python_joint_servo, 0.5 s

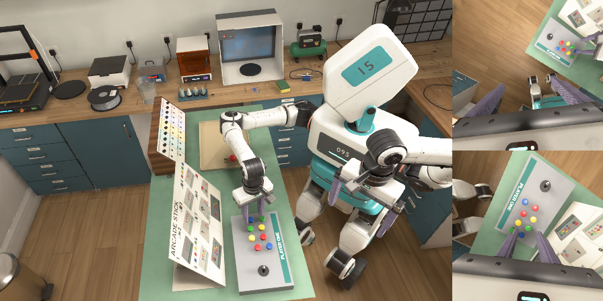R joints 99 30 -82 91 -83 101 -10, 481 -126 981, 1 1 -100, 95 -30 1, 49. L joints 157 23 -128 76 -33 104 -141, 404 176 1224, 0 0 -100, 0 -100 0, 128. Torso joints 305. Base. Camera 924 288 1951, -45 -53 -72, -71 70 -7
right.servo_j([1.725, 0.521, -1.435, 1.593, -1.441, 1.767, -0.170])
right.gripper.move(0.049)
left.servo_j([2.738, 0.409, -2.226, 1.334, -0.581, 1.819, -2.454])
left.gripper.move(0.128)
torso.move(0.305)
base.move(0.000, 0.000, 0.000)

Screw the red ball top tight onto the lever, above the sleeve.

right.servo_j([1.743, 0.903, -1.426, 1.934, -1.364, 1.793, -0.297])
left.servo_j([2.738, 0.409, -2.226, 1.337, -0.583, 1.817, -2.453])
